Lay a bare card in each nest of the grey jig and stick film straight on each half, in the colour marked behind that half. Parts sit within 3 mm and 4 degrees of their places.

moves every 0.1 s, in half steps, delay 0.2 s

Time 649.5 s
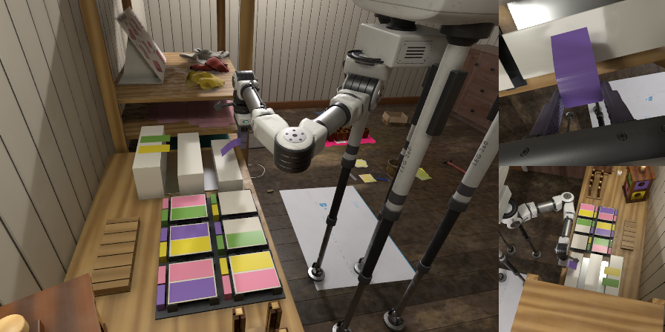C534 R500638481500600501482499598050e536593398

R520518384
R520518384
R519518382e614498459
R519518382498500501500e614492466
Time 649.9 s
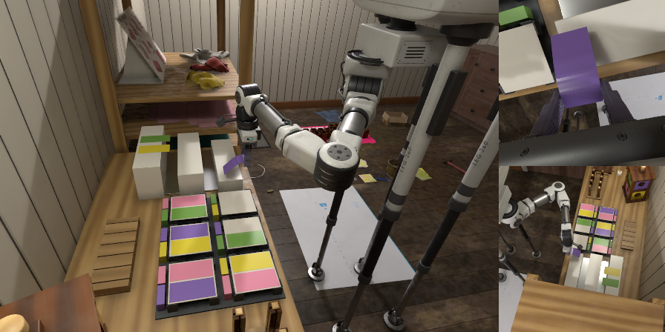C534 R504641461500600501482499598050e553594388

R519518382
R520518384
R518518385
R517516387e580492496
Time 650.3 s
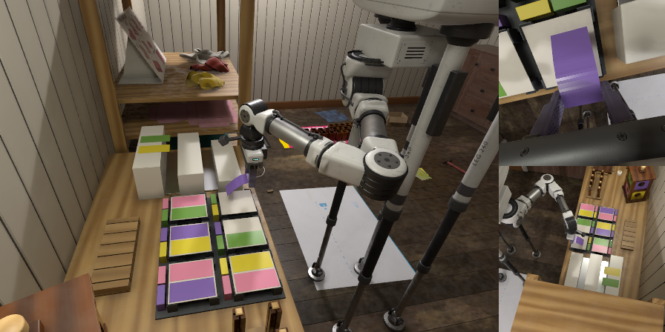C534 R508645437500600501482499598050e576594381

R516516394
R513512413
R510508437
R505502465
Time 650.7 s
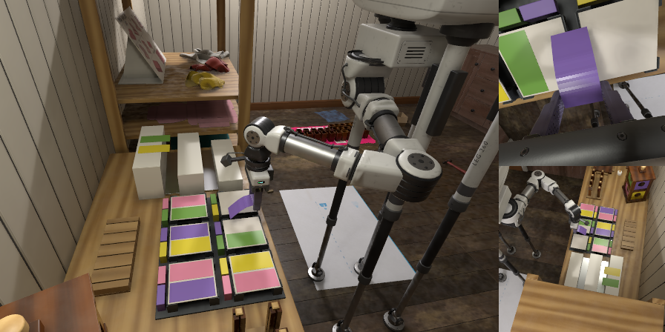C534 R511649413500600501482499598050e596594380

hold
hold
hold
hold
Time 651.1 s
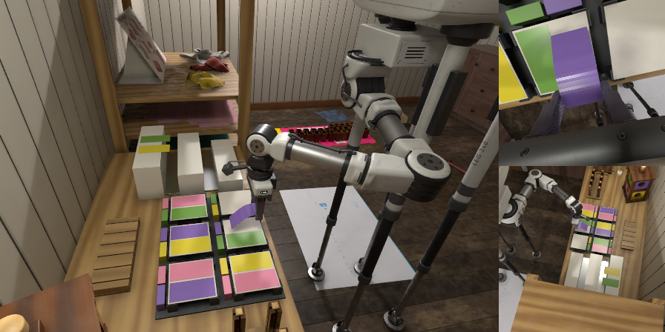C534 R512649409500600501482499598050e598594380

hold
R501502502
hold
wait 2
R498522501
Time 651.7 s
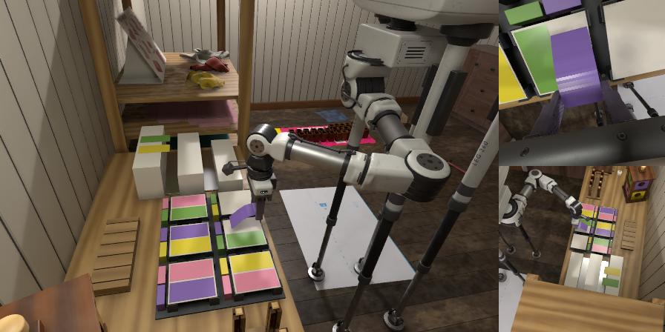C534 R512649409500600500482500598050e598594380

R496544500499498498500
R496554500
R497548499e499516503
R500532500
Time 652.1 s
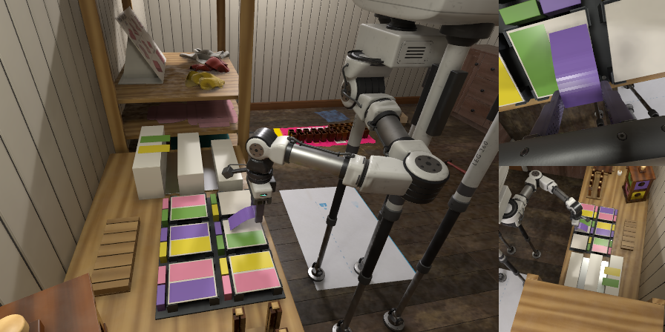C534 R511655409501600500481500598050e597597381

R502516499500500500512
R500504500
hold
hold
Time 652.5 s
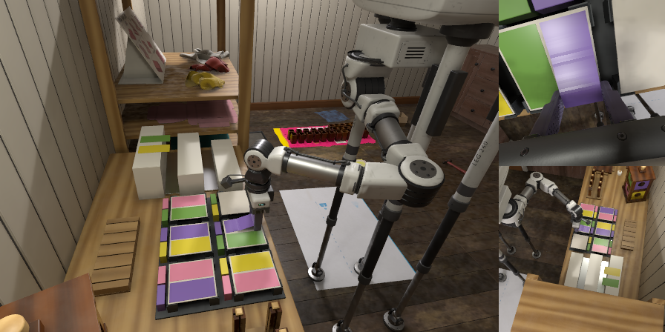C534 R511660409501600500481500598050e597598381

hold
hold
R500498500
R502492495
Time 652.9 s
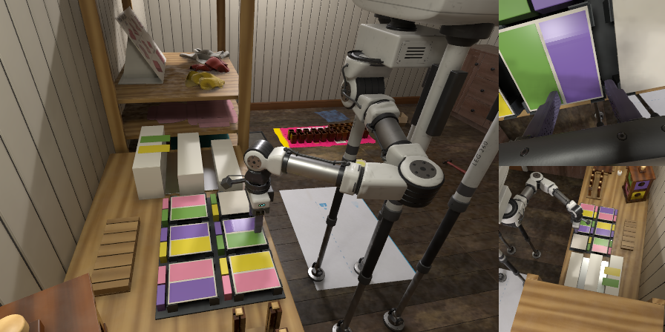C534 R511660409501600500481500598062e597598381

R503484489497500499500
R509486475493500499500
R510492465490500499500
R511502462492500498500
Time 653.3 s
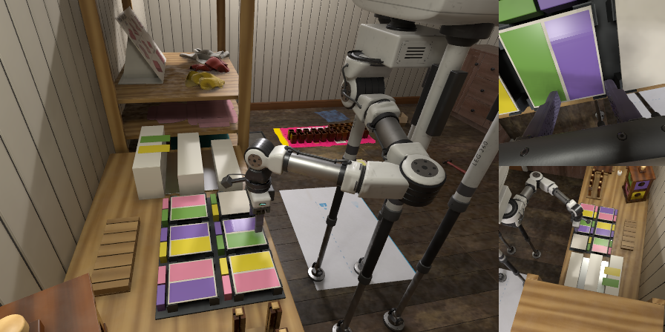C534 R512658407501600498481502598062e598597381

R508508470495500498500
R505514481
R500516491498500501500
R485512494
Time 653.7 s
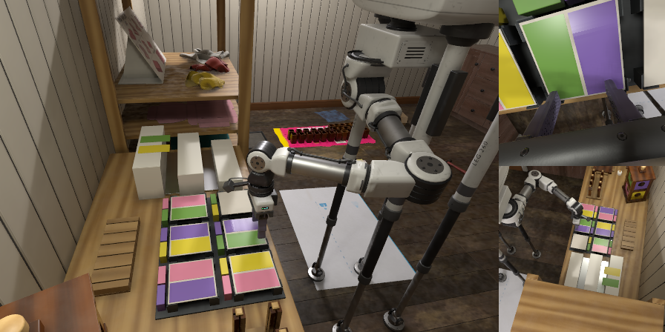C534 R514659401502600494481506598062e600596381

R468504495
R441504489e442496496
R426504487
R420504483
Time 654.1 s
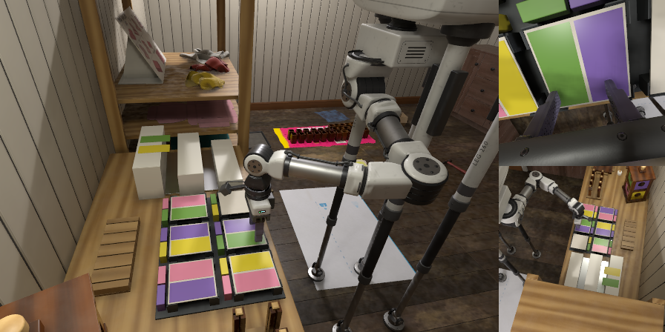C534 R510660400502600494482506598062e598597381

R425504485
R448504490
hold
hold
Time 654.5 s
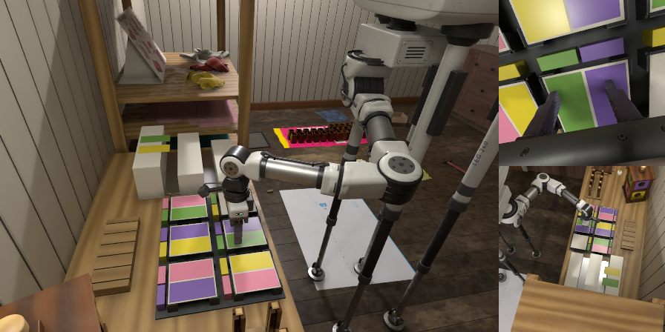C534 R496660397502600494482506598062e585596380

hold
R494482506
R487462514
R475440530e467468498
R466434546500500500500e454466500
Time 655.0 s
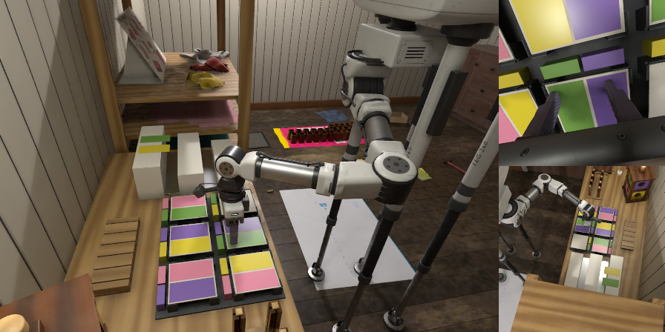C534 R494660397502600494482506598062e582596381

R451440564503500501500e437472506
R442456576e424482513
R436468582503500501500e417488519
R432472584e415492525
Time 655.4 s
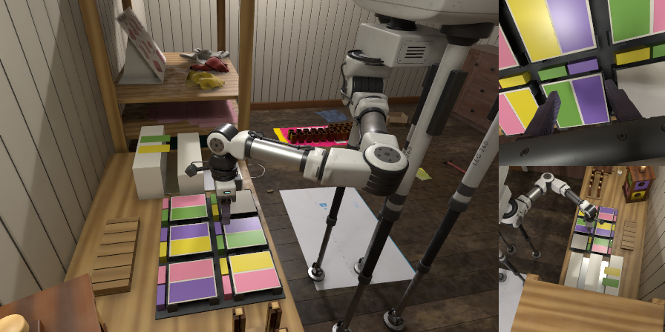C534 R488648406502600494481506598062e573590381

R432476584503500501500e412492531
R432478587e412488536
R433480586503500501500
R433482586
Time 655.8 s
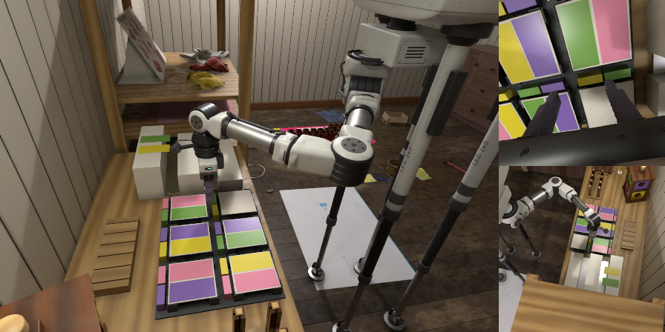C534 R475642422501600496481505598062e556588386

R432482584503500501500
R431482585504502503500e419490557
R432482587e425484558
R432482587e426484564
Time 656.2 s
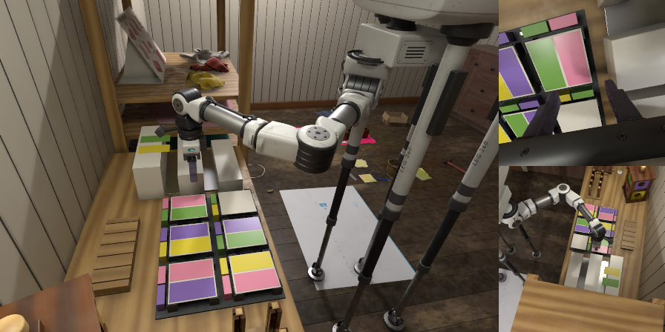C534 R461638439501600497481503598062e538586395

R433484586503500501500e427488571
R432484584e434486574
R436488582e441486574
R441492574502500503500
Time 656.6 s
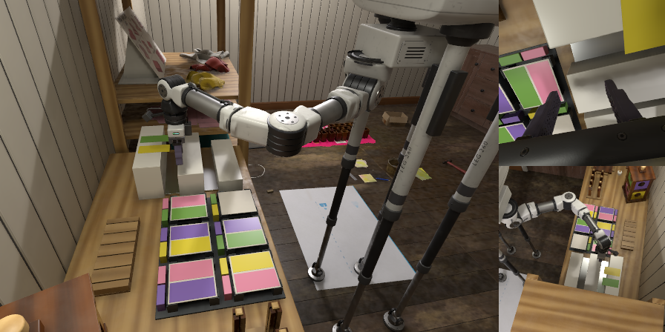C534 R446634458501600499482501598062e520583412

R452498561
R464502543
R481504524
R493502508
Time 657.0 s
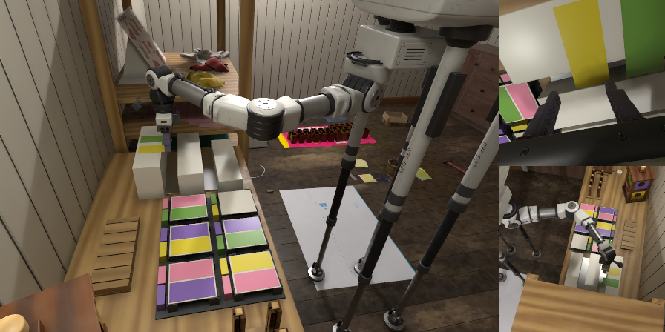C534 R435633472500600500482500598062e511582425

R498500501
hold
hold
hold
